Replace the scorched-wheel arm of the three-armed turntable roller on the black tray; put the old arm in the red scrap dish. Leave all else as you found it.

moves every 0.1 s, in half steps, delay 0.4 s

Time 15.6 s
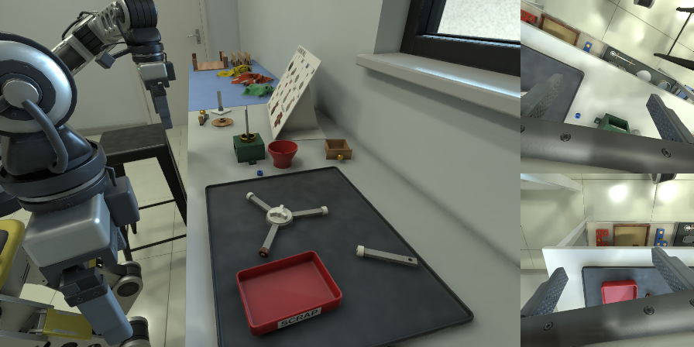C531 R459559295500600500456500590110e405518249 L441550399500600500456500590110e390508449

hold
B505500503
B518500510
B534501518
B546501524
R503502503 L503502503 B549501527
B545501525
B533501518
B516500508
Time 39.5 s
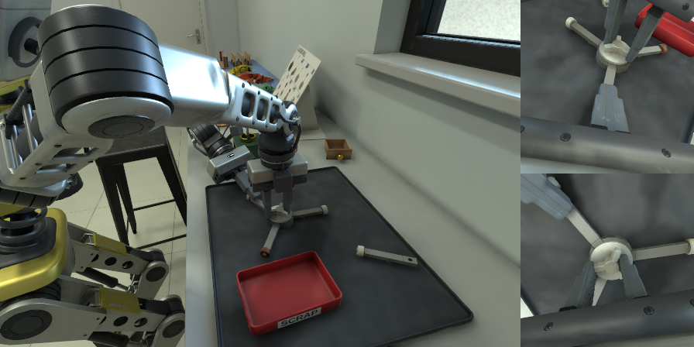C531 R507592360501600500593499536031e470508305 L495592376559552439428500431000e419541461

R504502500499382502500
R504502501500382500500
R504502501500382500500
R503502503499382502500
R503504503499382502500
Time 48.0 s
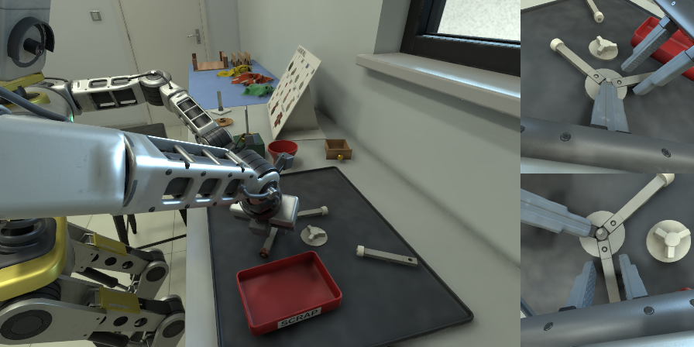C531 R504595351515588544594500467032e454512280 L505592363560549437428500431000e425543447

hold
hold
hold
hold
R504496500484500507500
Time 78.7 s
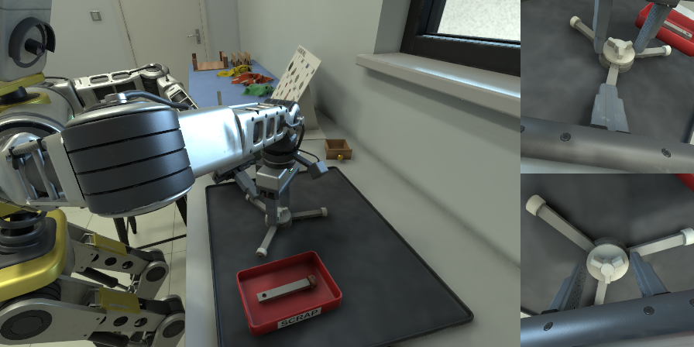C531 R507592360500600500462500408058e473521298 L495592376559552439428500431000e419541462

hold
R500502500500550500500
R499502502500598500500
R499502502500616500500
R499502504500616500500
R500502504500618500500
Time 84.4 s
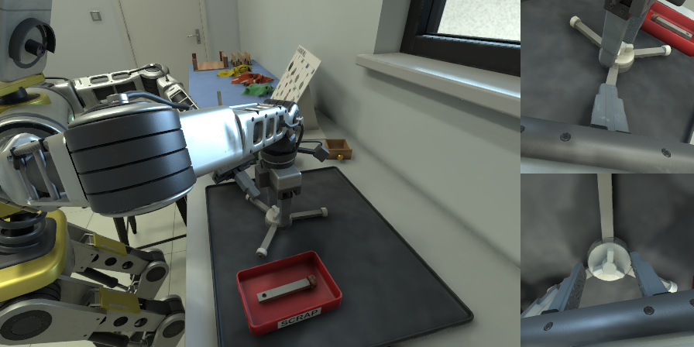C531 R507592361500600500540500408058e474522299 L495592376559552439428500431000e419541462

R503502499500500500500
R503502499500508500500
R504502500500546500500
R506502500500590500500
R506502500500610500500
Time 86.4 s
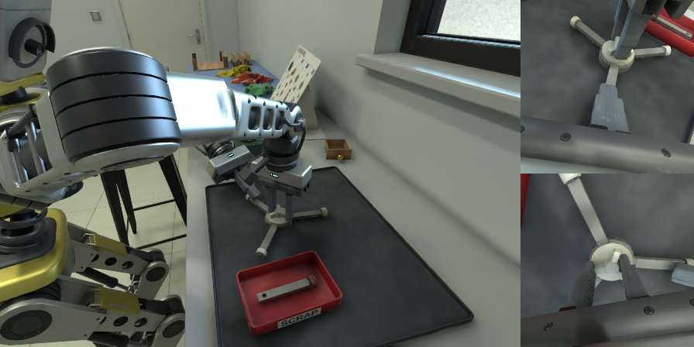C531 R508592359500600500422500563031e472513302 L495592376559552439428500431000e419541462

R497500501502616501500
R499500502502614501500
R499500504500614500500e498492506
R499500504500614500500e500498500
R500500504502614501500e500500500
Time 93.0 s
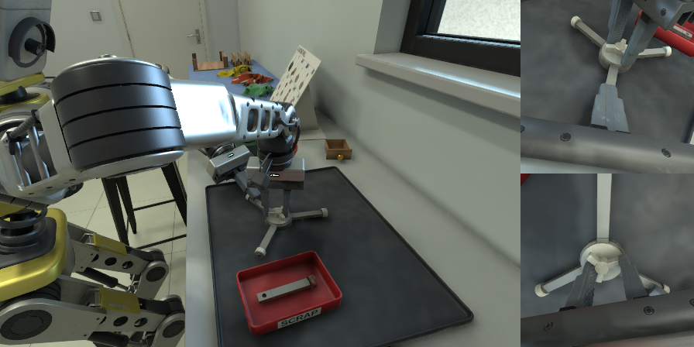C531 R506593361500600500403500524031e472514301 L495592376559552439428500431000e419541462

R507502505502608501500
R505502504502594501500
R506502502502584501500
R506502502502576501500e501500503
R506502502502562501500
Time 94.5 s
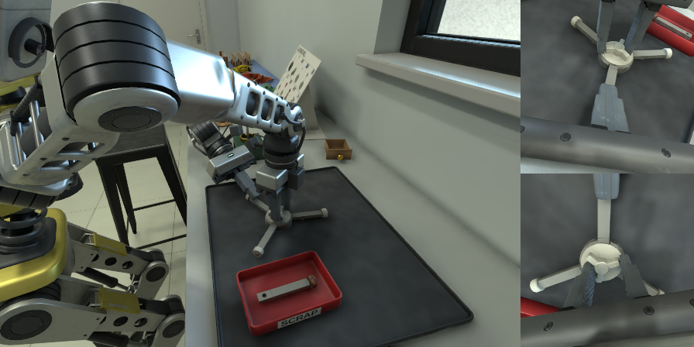C531 R508593361500600500557500582048e471507309 L495592376559552439428500431000e418541462

R500442496502500501525 L496478505503500503540e497456497
R491426479 L483450515502500501540
R479422461500500500538e463488446 L468434532502500501540
R473422450 L460432540499500502540
R475428451 L463438539500500500540
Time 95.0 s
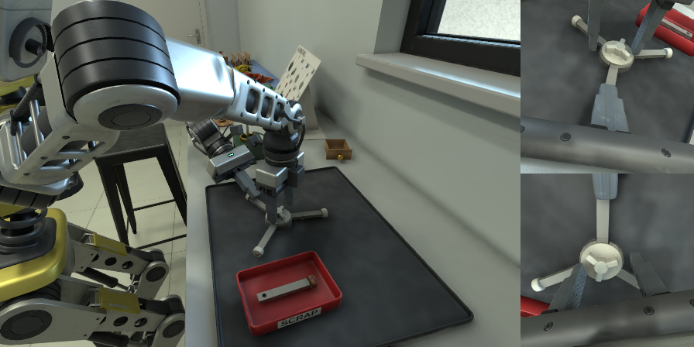C531 R508590362500600500557500582058e470506308 L495592376559554439428500430000e418539462

R485456468 L476462523500502500536
R494486489 L491486507
hold
hold
hold
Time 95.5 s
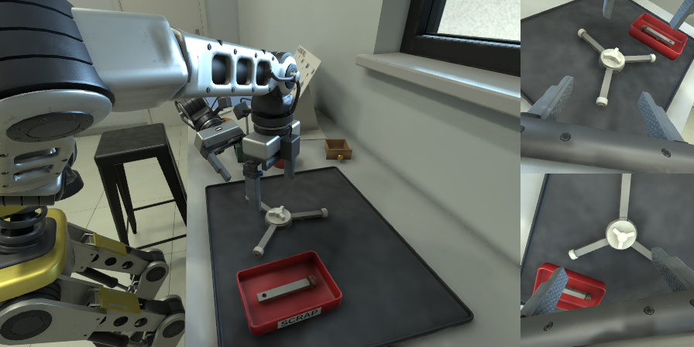C531 R504570352500600501558499582110e460503295 L488576384559554440428500430085e411526470

hold
hold
hold
hold
hold
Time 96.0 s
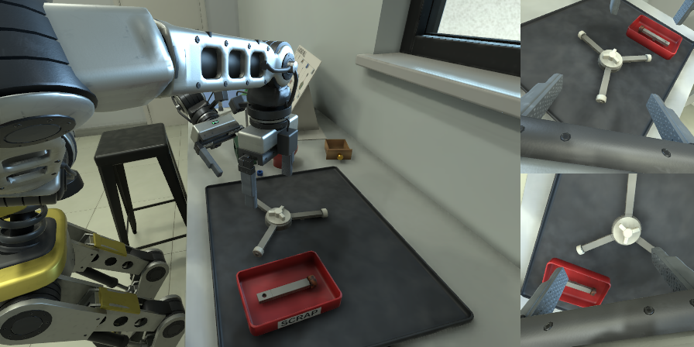C531 R503568350500600500558500582110e459503294 L486575385558554439428500431110e409524471

hold
hold
hold
hold
hold
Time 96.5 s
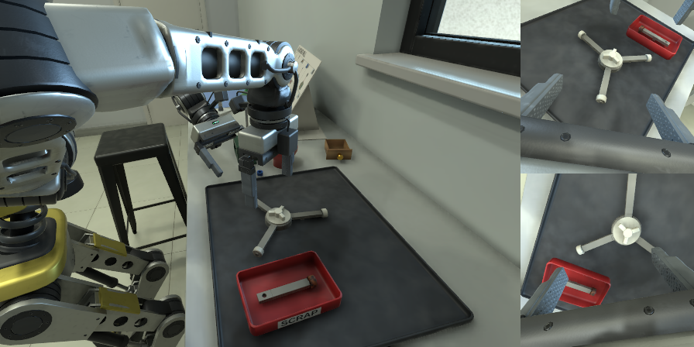C531 R503568351500600500558500582110e459503294 L486575385558554439428500431110e409524471

done
